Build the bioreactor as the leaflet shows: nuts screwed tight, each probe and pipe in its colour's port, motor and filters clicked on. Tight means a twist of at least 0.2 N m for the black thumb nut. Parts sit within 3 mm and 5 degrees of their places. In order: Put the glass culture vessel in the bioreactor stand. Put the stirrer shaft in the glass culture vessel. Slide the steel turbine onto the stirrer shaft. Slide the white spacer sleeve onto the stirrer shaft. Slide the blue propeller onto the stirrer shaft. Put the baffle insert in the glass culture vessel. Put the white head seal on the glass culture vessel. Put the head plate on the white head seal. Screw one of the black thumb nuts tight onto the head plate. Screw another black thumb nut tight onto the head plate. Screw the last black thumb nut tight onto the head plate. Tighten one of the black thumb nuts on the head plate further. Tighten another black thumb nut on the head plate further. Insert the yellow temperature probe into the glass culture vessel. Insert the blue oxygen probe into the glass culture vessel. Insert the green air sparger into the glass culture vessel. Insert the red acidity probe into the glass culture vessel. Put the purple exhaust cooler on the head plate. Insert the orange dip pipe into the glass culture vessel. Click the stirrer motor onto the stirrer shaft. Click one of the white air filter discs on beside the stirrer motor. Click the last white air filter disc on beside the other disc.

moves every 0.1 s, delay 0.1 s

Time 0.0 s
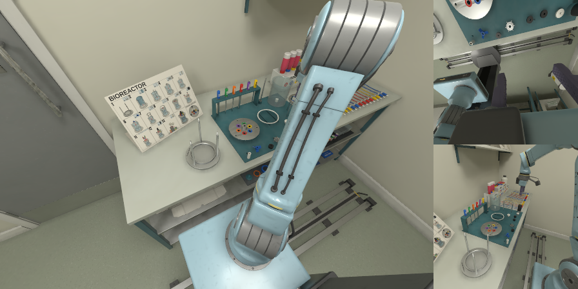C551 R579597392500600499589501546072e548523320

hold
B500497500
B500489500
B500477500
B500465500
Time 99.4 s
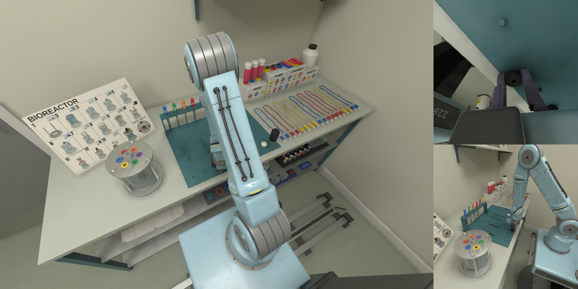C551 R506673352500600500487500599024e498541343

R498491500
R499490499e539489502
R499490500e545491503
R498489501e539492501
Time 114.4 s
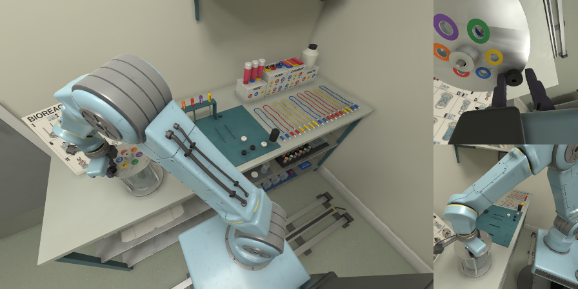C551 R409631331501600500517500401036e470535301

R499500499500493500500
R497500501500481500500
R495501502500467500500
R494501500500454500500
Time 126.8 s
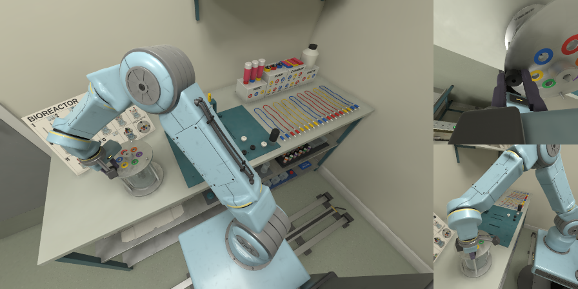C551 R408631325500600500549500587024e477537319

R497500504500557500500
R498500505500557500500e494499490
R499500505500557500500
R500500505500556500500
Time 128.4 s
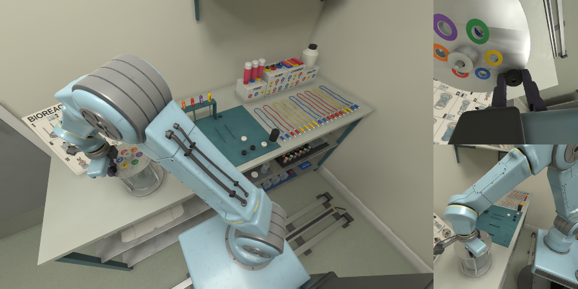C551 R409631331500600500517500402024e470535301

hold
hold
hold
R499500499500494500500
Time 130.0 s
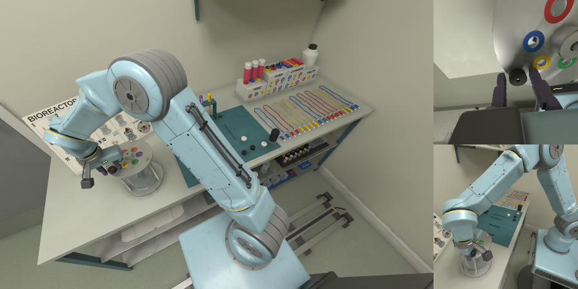C551 R406631325500600500581500559036e474537315

R507500495500443500500e509500513
R508500497500444500500e510501513
R509500498501443500500e510501514
R508500500501443500500
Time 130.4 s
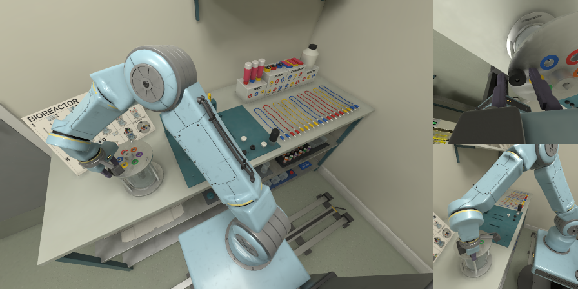C551 R409631324501600500507500600036e478537321

R507500502500446500500
R507500504500446500500
R507500505500447500500
R506500505500448500500
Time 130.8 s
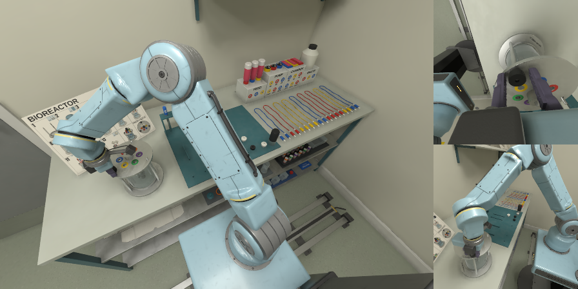C551 R412631325500600500432500573036e482539328

R504500507500449500500
R503500507500449500500
R501501507500453499500e505510517
R500500506500459500500e503510515
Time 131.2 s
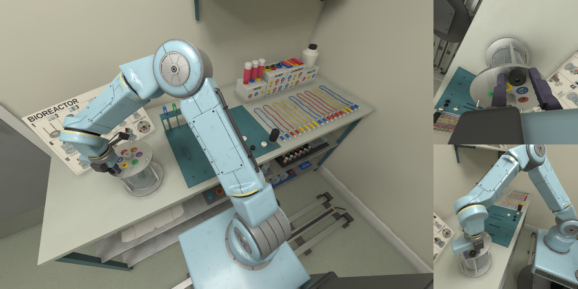C551 R414631327500600500400500505036e485541334

R498500505500464500500e502508512
R497500504500470500500
R496501501500482500500
R497500500500493500500
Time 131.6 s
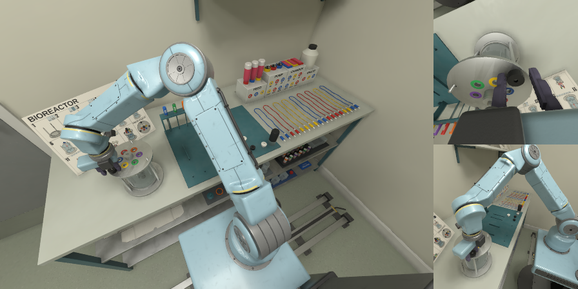C551 R413632329500600500410500457036e486545340

hold
R499500499500500500464
hold
hold
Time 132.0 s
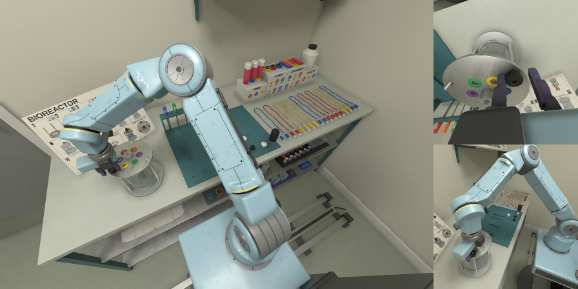C551 R413632329500600500411500454032e485545340

hold
hold
hold
R499500500500501500500
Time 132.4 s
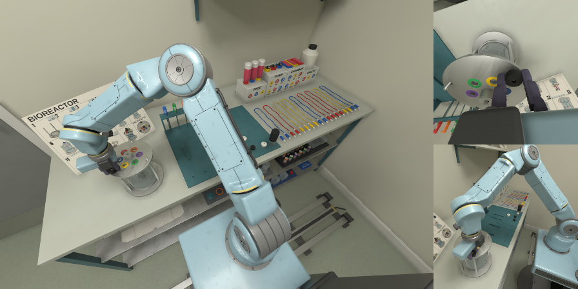C551 R412632329500600500411500454024e485545340

R500500499500510500500
R500500497500523500500
R500500496500536500500e496489482
R499500495500546500500e495487478
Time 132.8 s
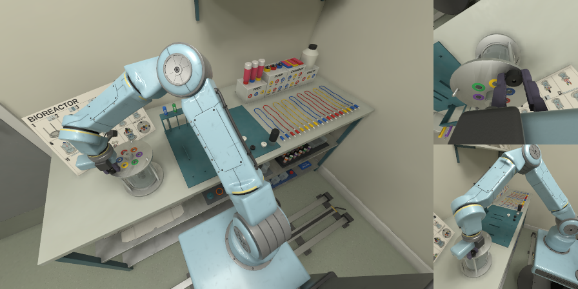C551 R413632328500600500403500477024e485544338

R499500495500550500500e495489481
R498500495500550500500
R497500495500552500500
R496500496500553501500
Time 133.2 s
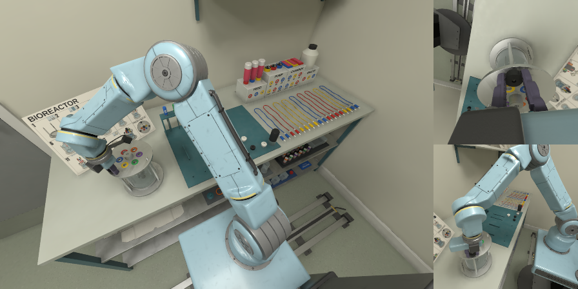C551 R412632326501600500413501549024e483540330

R495500496500554501500
R495500497500555500500
R494500499500554500500
R494500500500555500500
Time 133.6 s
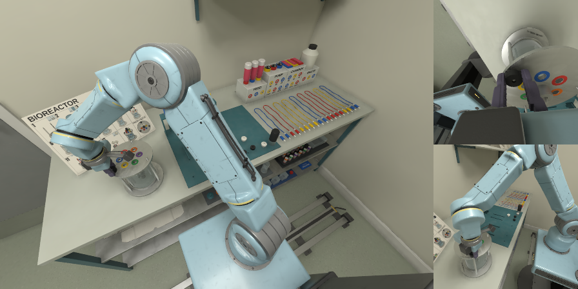C551 R410632325500600500476500597024e480537323

R494500501500556500500
R495500502500556500500
R496500503500555500500
R496500504500556500500e494500490
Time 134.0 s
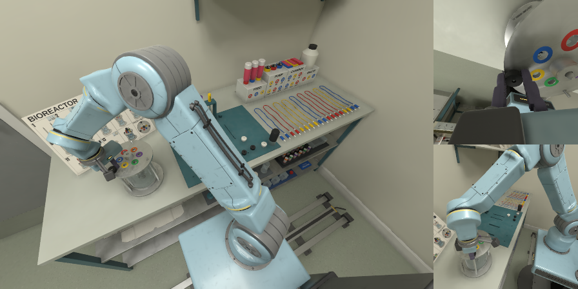C551 R408632326501600500557500582024e476536316

R497500504500557500500
R498500505500557501500
R500500505500557501500
R501500505500557500500
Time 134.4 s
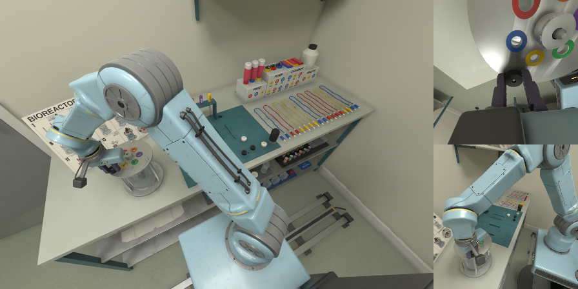C551 R407632328501600500599499512024e473536311

R502500504500558500500
R503500504500556501500
R504500503500554501500
R504500502500548501500
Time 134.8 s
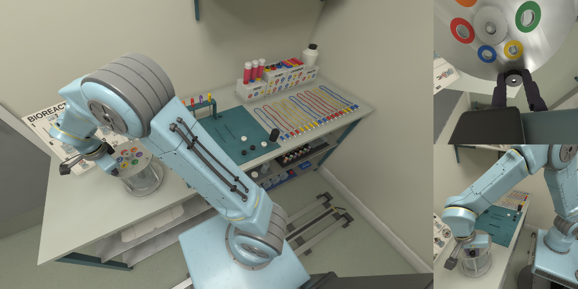C551 R407632330501600500574499433024e471536305

R504500501500540501500
R503500500500534500500
R502500499500526500500
R501500499500514500500
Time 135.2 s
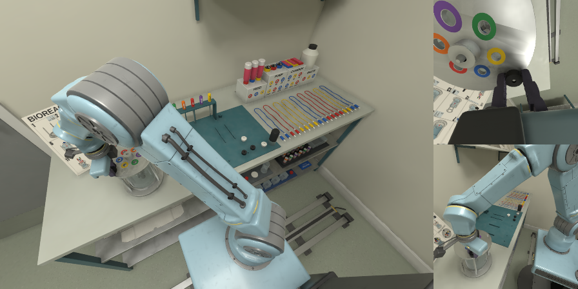C551 R409632331501600500526500403024e469535300

hold
hold
R500500499500499500511
hold
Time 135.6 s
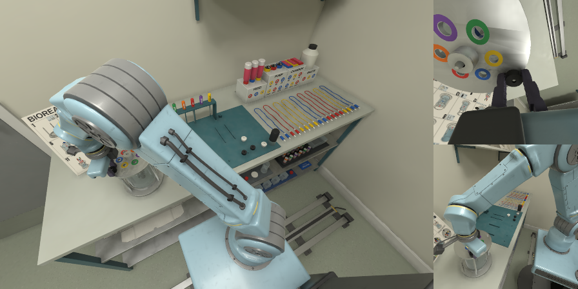C551 R409632331501600500517500402024e469535298

hold
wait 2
R499500500
R499500503
hold
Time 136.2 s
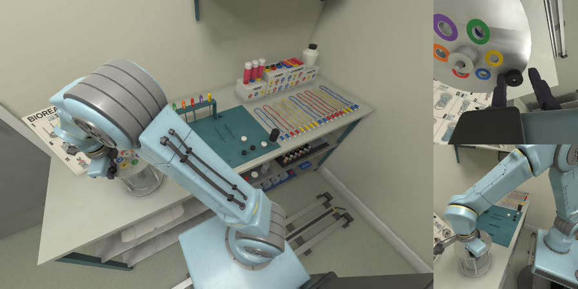C551 R409632331500600500517500402036e469535299

hold
R500500501
hold
hold
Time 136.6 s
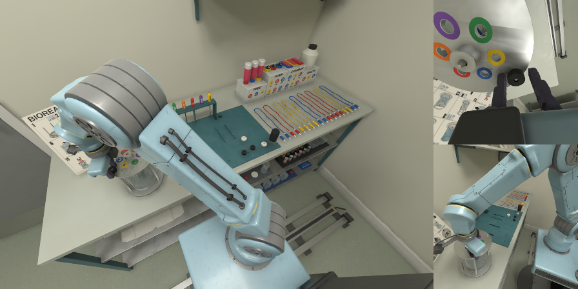C551 R409632332501600500518500402036e469536299

R501491500
R502477500500500500503
R510471503500495500500
R520474506500488500500
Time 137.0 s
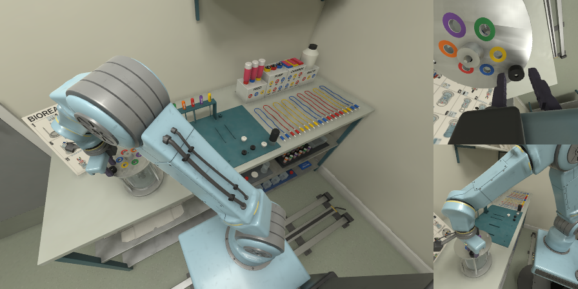C551 R409627332501600500518500402037e471534299

R531483510500481500500
R539492512500476500500
R543500514500473500500
R545503514500472500500
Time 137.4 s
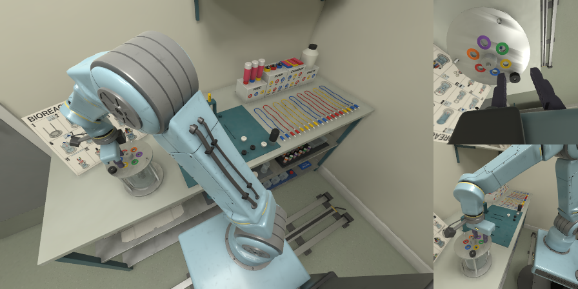C551 R422619336500600500543500410039e482527300

R545507514500472500500
R544511514500473499500
R545516515501473499500
R545518514501473500500
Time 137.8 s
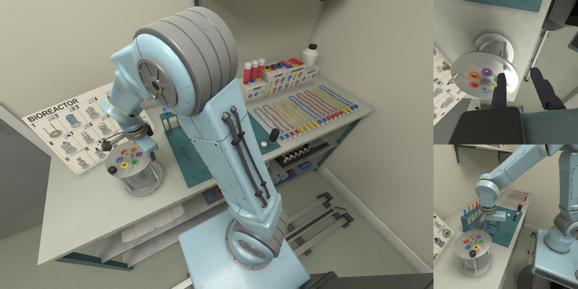C551 R441622343500600500577500436039e494522303

R546519514500472500500
R545519514500472499500
R545520514500472499500
R545520514500472499500
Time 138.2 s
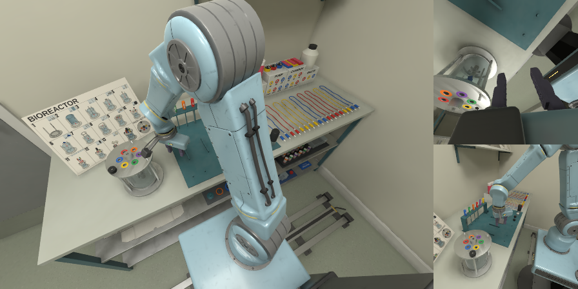C551 R461630349500600500596500472039e502521308

R545520515500473499500
R546520515500472500500
R546520514500472500500
R545520514501473500500e523506524
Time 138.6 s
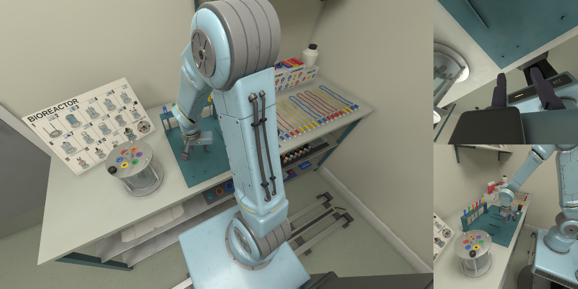C551 R481639356500600500599500514039e508522316

R544519514501473499500
R545519514500472499500
R545519514500473500500
R546520515500473500500
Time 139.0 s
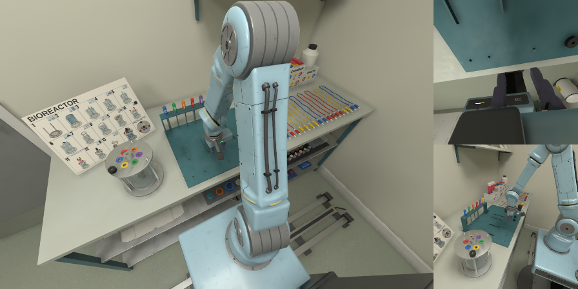C551 R501648362500600500584500554039e519525327

R545520514501473499500
R544519514501473499500
R545519514500473500500
R545519514500473500500
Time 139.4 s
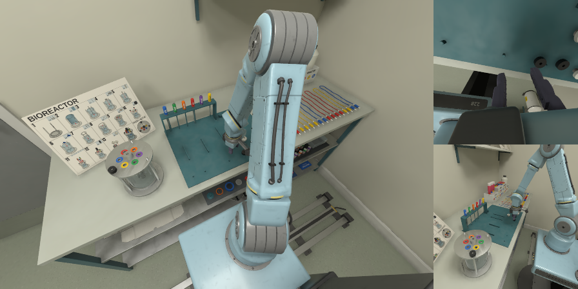C551 R520657369500600500555500583039e532531338

R538516512500477499500
R527511508500484499500
R515507505501491500500
hold
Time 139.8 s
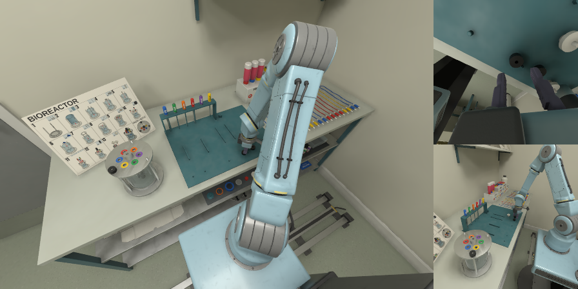C551 R536664374500600499525501597039e546537344

hold
hold
hold
hold
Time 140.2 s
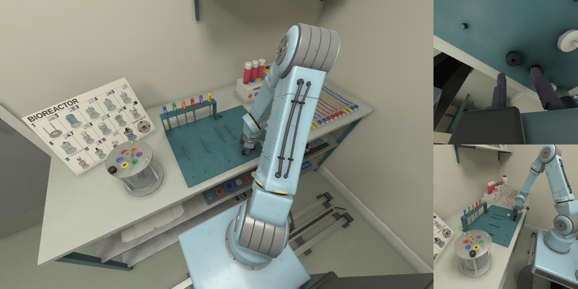C551 R538664374500600500522500598039e547537344

hold
R495507500
R490514501499499500500
R491518501
R496517501
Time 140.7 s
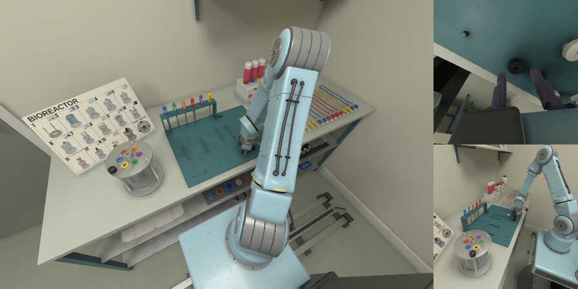C551 R535668375500600499521501598039e545540347

R499512503
R501507505
R502502504
hold
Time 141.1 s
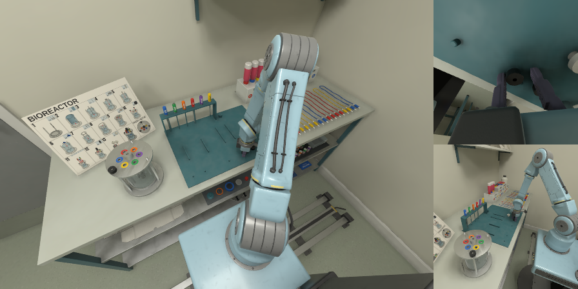C551 R535673376500600500521501598039e543544352

hold
R500500500500500500461
hold
hold
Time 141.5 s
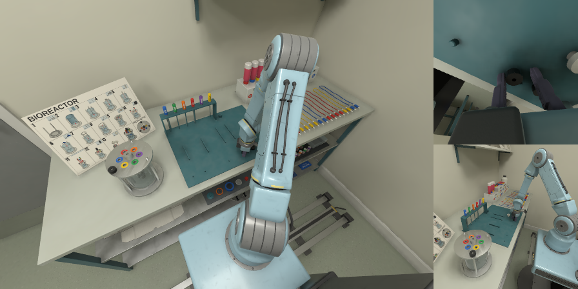C551 R535673376500600500521500598036e543544352

hold
hold
hold
hold
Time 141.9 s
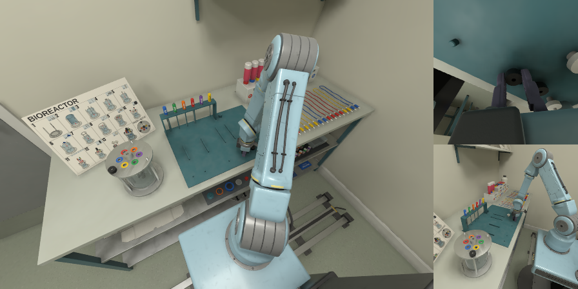C551 R535673376500600500521500598024e543544352

hold
R497487498
R492475497500498500500
R481471493501489500500
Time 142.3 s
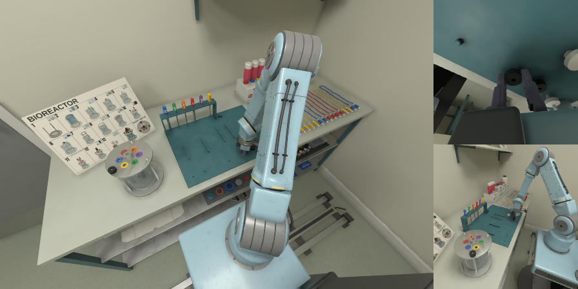C551 R534669376500600500521500598024e543542350

R469473490500478500500
R462473487500473500500
R458472486500472500500
R456472486500472500500
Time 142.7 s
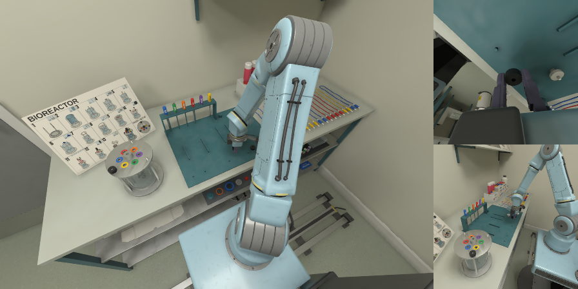C551 R520657371500600500489500599024e540534341

R456472486499472500500
R458472486499473500500
R457471485500472501500
R457472485500472501500
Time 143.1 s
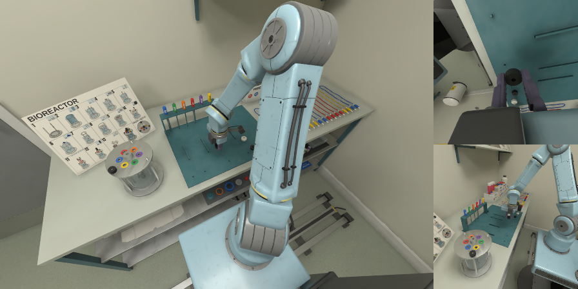C551 R501644364500600500449500586024e535527332

R457472486499472500500
R457472486499473500500
R456473485500472500500
R457476485500472500500
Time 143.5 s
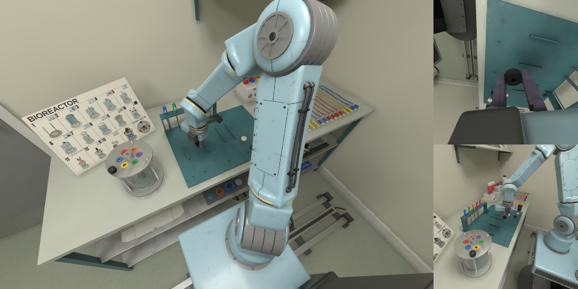C551 R483632358500600500418500557024e531523325

R458481486499473500500
R457486486499473500500
R456490486500472500500
R457494486500473500500
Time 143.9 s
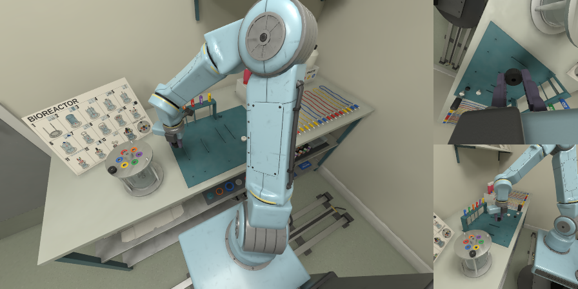C551 R464624351501600499402501518024e525524326

R458496486500473500500
R458498486500473500500e478515520
R460499486500474501500
R472502491499482501500
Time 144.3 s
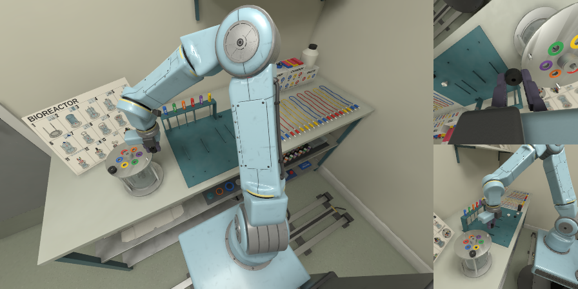C551 R445623344501600499403501476024e516529333

R484505495500490500500
R493505498500495500500
hold
hold
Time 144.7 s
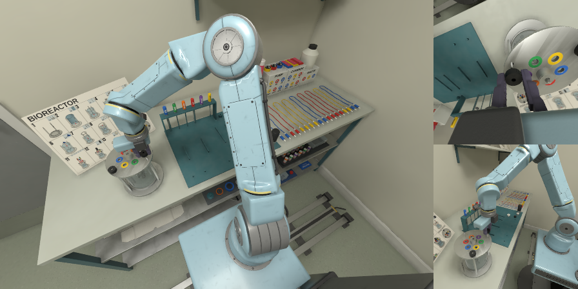C551 R439624342501600499408501462024e510533337

hold
hold
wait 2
R500506500
R500511500
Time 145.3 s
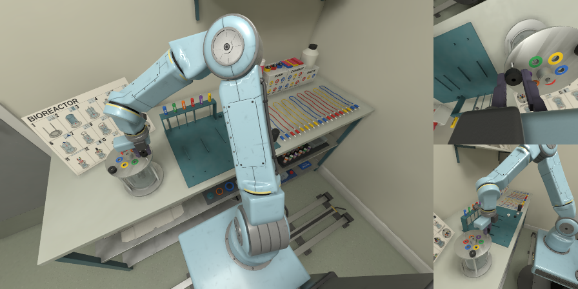C551 R439624342501600499407500462024e510533337

R500511500
R500509500
R500508500
R500508500
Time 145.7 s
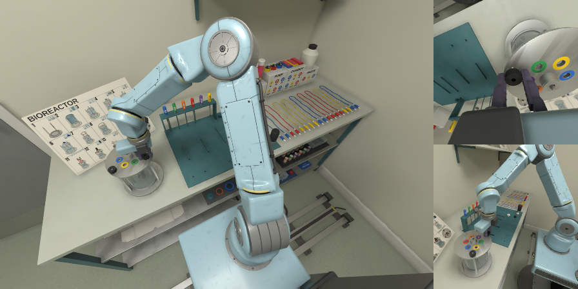C551 R439629342501600499407500462024e508534339

hold
hold
R500501499500513500500
R501501497501527500500
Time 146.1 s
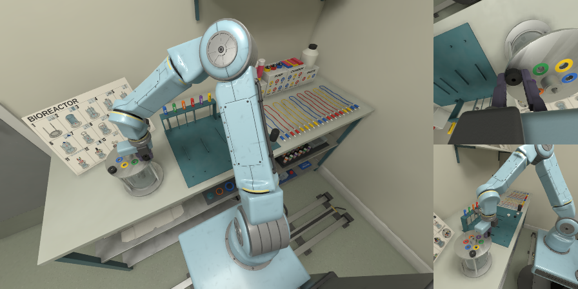C551 R439630342501600499406500465024e508535339

R500501496501540500500
R500501495501550500500
R498501495500553500500
R498501495500554500500
